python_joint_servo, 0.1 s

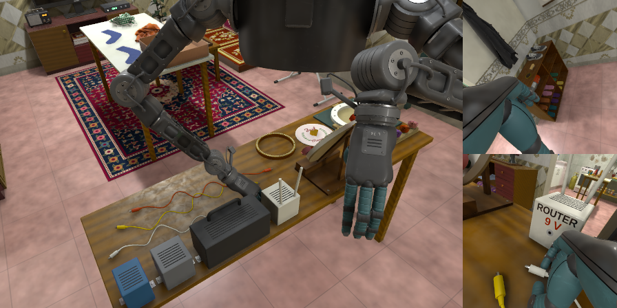R joints 32 49 -115 101 -12 -6 64, 109 -113 -4, -32 15 -93, 41 91 0, 12, tips 17 28 106, 17 66 108, 6 43 74, -10 40 66. L joints 58 43 -52 124 43 -98 60, 507 144 463, 0 0 -100, -100 0 0, 96, tips 15 12 123, 21 -106 124, 4 -106 125, -13 -107 122. Torso joints 508. Base. Camera 917 71 891, -73 -24 -64, -26 96 -6
right.servo_j([0.561, 0.860, -2.012, 1.762, -0.206, -0.097, 1.111])
right.gripper.move(0.012)
right.move_thumb(0.017, 0.028, 0.106)
right.move_index(0.017, 0.066, 0.108)
right.move_middle(0.006, 0.043, 0.074)
right.move_ring(-0.010, 0.040, 0.066)
left.servo_j([1.009, 0.756, -0.911, 2.159, 0.749, -1.708, 1.050])
left.gripper.move(0.096)
left.move_thumb(0.015, 0.012, 0.123)
left.move_index(0.021, -0.106, 0.124)
left.move_middle(0.004, -0.106, 0.125)
left.move_ring(-0.013, -0.107, 0.122)
torso.move(0.508)
base.move(0.000, 0.000, 0.000)

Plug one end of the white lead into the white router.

right.servo_j([0.556, 0.860, -2.007, 1.757, -0.208, -0.095, 1.110])
right.gripper.move(0.007)
right.move_thumb(0.017, 0.030, 0.107)
right.move_index(0.018, 0.061, 0.108)
right.move_middle(0.006, 0.043, 0.075)
left.servo_j([1.010, 0.757, -0.911, 2.159, 0.749, -1.708, 1.050])
